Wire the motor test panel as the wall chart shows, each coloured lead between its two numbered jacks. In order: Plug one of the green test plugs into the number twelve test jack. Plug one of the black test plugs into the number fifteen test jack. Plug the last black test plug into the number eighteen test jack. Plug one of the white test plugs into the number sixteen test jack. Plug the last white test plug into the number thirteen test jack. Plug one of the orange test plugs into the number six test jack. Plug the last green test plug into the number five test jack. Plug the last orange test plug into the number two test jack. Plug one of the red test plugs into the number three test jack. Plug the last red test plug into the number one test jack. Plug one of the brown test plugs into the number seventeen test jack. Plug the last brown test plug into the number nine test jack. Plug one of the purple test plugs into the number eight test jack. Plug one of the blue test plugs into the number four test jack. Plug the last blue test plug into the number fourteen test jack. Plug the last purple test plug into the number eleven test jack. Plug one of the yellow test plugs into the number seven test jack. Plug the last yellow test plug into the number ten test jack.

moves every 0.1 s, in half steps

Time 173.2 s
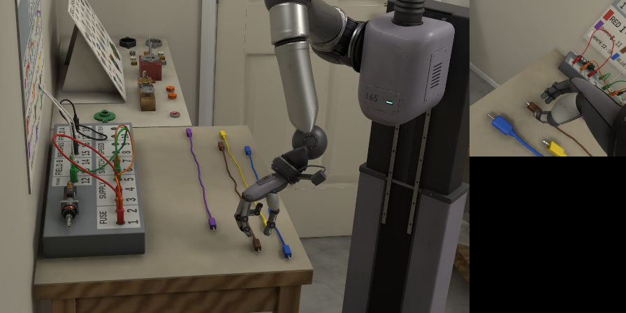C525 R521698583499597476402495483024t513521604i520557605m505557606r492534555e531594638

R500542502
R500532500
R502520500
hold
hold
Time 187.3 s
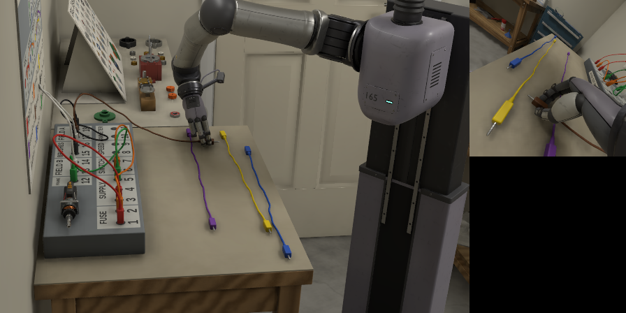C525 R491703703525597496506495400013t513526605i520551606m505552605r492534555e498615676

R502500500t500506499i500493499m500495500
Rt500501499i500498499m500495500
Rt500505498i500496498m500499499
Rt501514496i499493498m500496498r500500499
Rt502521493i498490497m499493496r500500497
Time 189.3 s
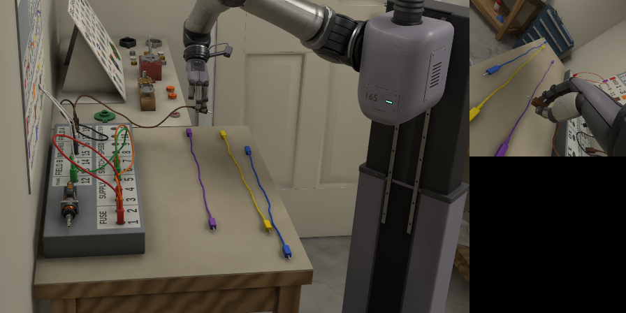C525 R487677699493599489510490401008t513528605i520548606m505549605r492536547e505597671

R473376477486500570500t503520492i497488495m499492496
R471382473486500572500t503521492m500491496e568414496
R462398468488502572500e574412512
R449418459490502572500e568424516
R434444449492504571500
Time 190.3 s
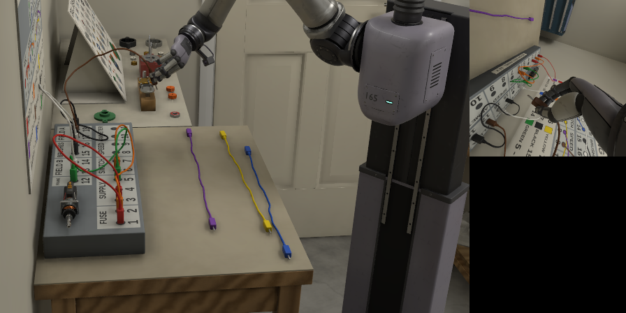C525 R459654680417552480517491402008t514528605i519548606m506548605r492536547e521577672

R404524430497510563500
R413544439498508553500
R428572454500506538500
R444598470501504524500t501521492m499493497
R462610484
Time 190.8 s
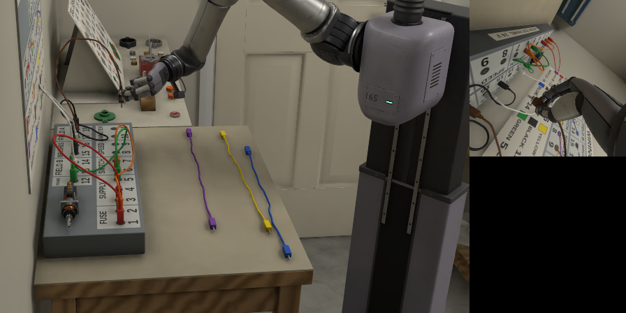C525 R443664671405526484516495401008t514528605i519548606m505549605r492536547e511587673

R477606493
R488588497
R496562498
R500538500
R502520500
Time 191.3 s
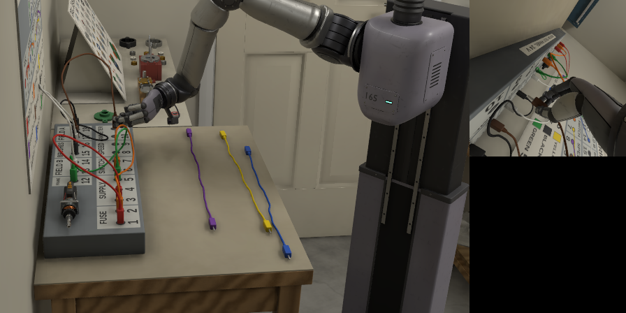C525 R441679670404525484515495401008t513528605i519548606m505549605r492536547e502600676

hold
hold
hold
hold
Rt500521492
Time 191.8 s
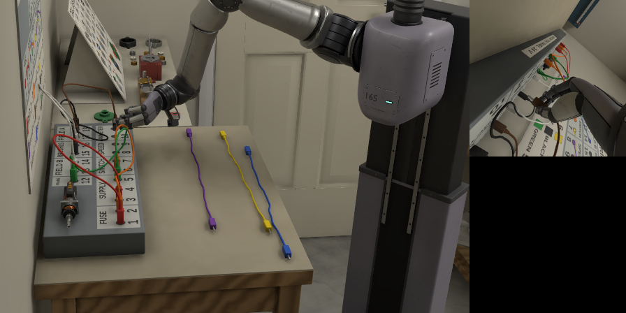C525 R441680670404525484515495401008t513528605i519548606m505549605r492536547e502602676

hold
hold
hold
hold
hold
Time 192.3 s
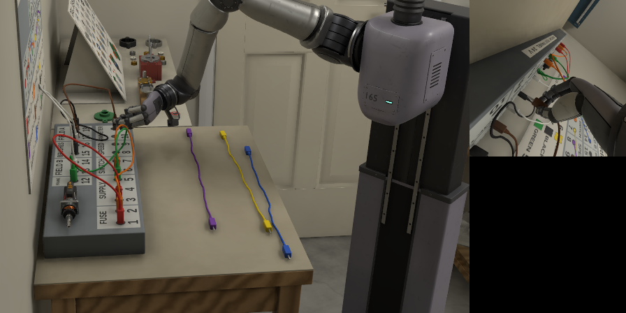C525 R441680670404525484515495401008t512528605i519548606m505549605r492536547e502601676

hold
hold
hold
hold
hold
hold
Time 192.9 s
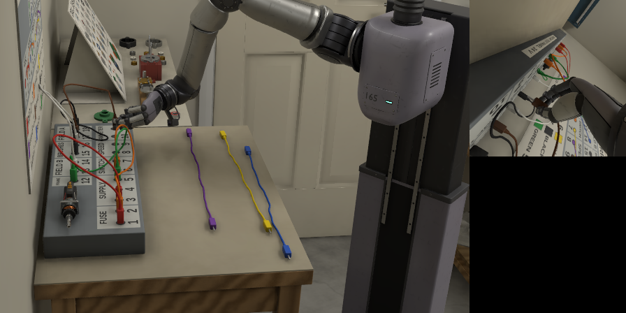C525 R441680670404525484515495401008t512528605i519548606m505549605r492536547e502601676

hold
hold
hold
hold
hold
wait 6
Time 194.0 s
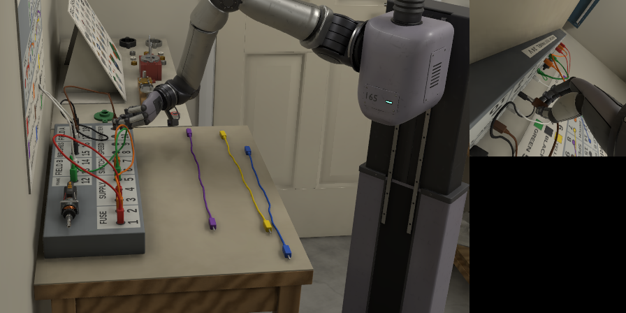C525 R441680670404525484515495401008t512528605i519548606m505549605r492536547e502601676

Ri499489496m500491496
hold
hold
hold
hold
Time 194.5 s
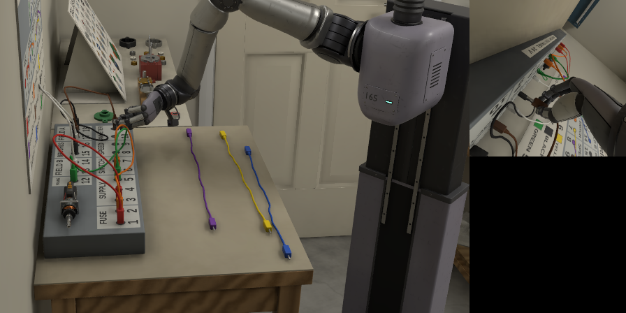C525 R441680670404525484515495401008t512528605i521547606m506550605r492536547e502601676

hold
hold
hold
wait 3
Rt503521492m499491495
hold
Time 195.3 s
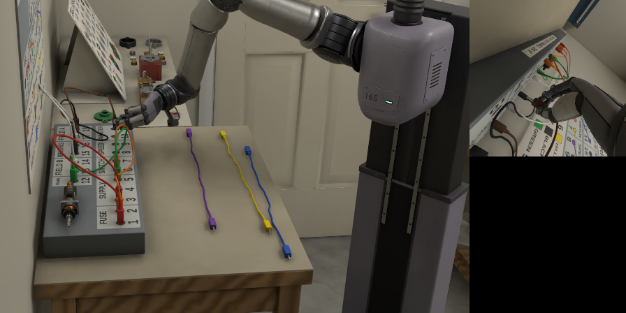C525 R441680670404525484515495401008t512528605i521547606m506550605r492536547e502601676

hold
hold
hold
hold
hold
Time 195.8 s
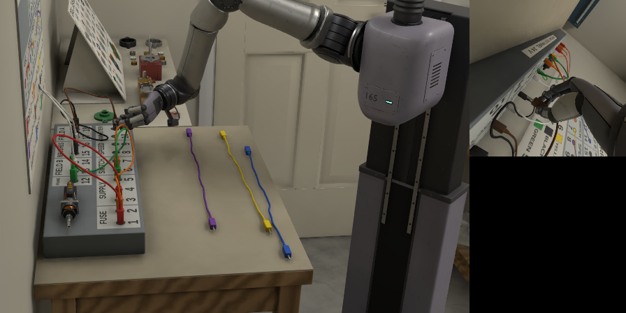C525 R441680670404525484515495401008t513528605i521547606m506549604r492536547e502601676

hold
hold
hold
hold
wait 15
Rt500521492m499492497
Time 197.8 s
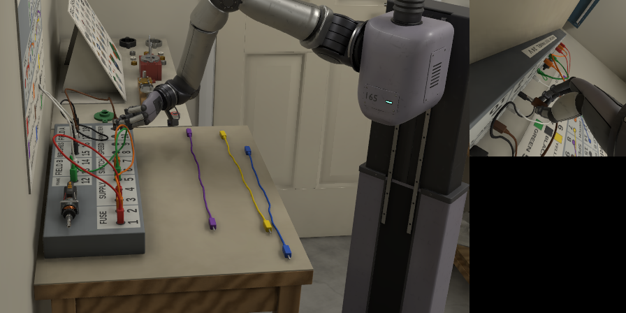C525 R441680670404525484515495401008t514528605i521547606m506549604r492536547e502601676

hold
R502508498
R502520498498500500500
R502528498
R502530498
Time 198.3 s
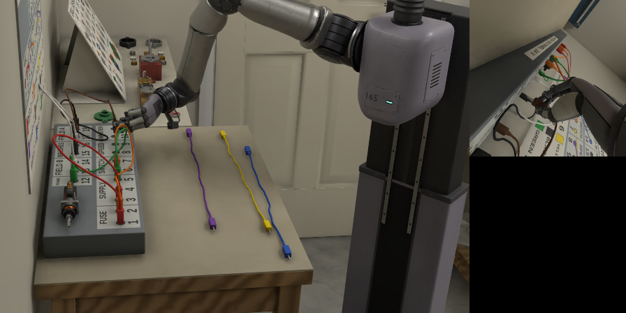C525 R441682670404525484515494401008t513528605i521547606m506550605r492536547e501603677

R502526498
R502518498
R502510500
hold
R502502500
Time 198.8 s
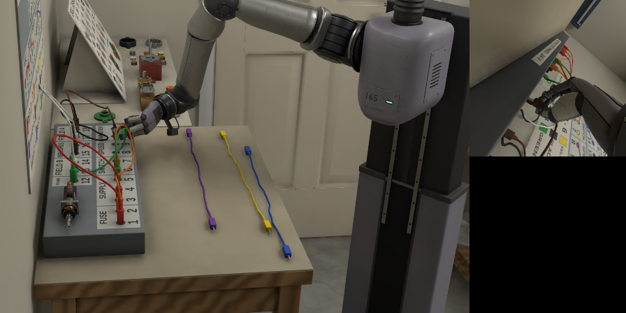C525 R441685670404524484515494401008t512528605i520547606m506550605r492536547e500607678

R502502500
hold
hold
R502492500
R502482500
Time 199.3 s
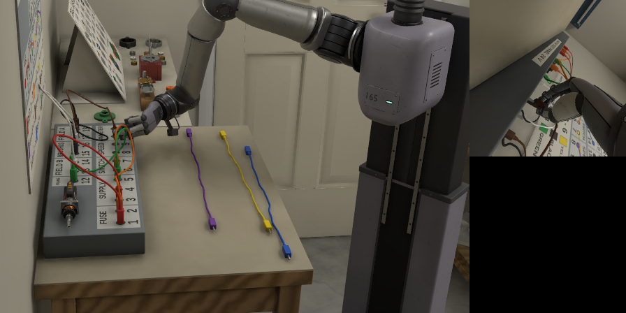C525 R441686670404525484515494401008t512528605i520547606m506550605r492536547e500607678

R502472500
R502464498
R502464500t504521492m499490495
R502468500
R502478500
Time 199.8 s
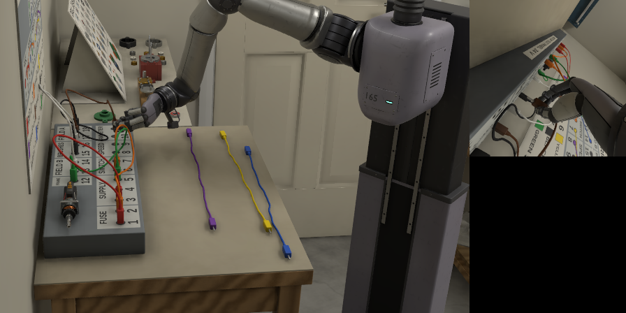C525 R441680670405525484515494401008t512528605i521547606m506550605r492536547e502602676

hold
hold
hold
hold
hold
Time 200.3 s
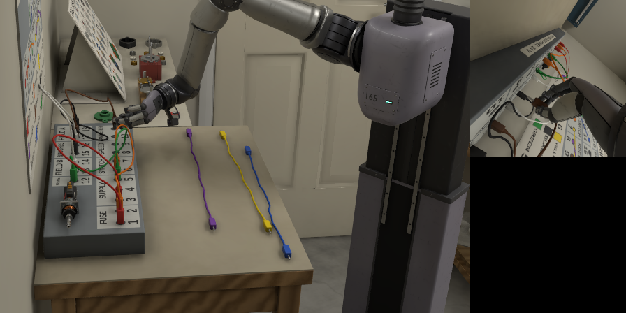C525 R441679670404525484515494401008t513528605i521547606m505550605r492536547e502601676

hold
hold
hold
hold
hold
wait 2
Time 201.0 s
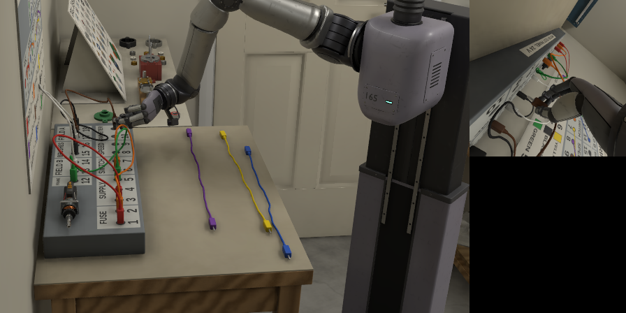C525 R441679670404525484515494401008t513528605i521547606m505549605r492536547e502601676

hold
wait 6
R502506500
R502516500
R502526500500500502500
R500530500
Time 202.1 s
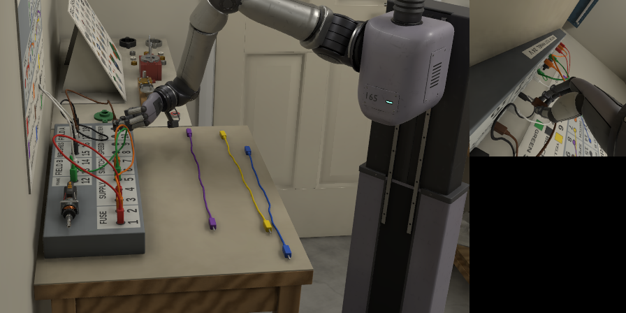C525 R441681670404525484515494401008t514528605i521547606m505549605r492536547e501603677

R500528500
R502522498
R502516498
R502512498
Rt501521492i497489495m499492497
